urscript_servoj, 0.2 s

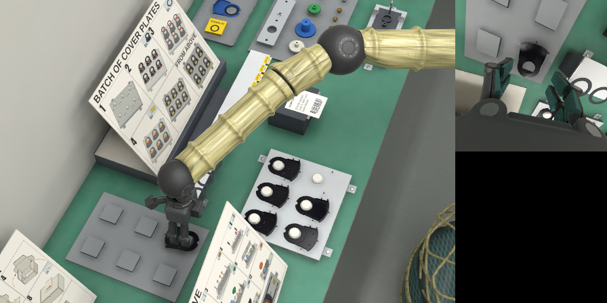R joints 102 0 55 46 -56 -75 -123, 971 80 86, 0 1 -100, -33 -95 -1, 73. Torso joints 579. Base. Camera 828 912 1716, 2 -54 -84, -100 3 -4
servoj([1.7880, -0.0071, 0.9663, 0.8037, -0.9705, -1.3130, -2.1463])
rq_move(88)
set_torso([0.579])
set_base([0.000, 0.000, 0.0000])

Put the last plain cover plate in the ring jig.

servoj([1.7663, -0.0069, 0.9772, 0.8045, -0.9989, -1.2945, -2.1352])
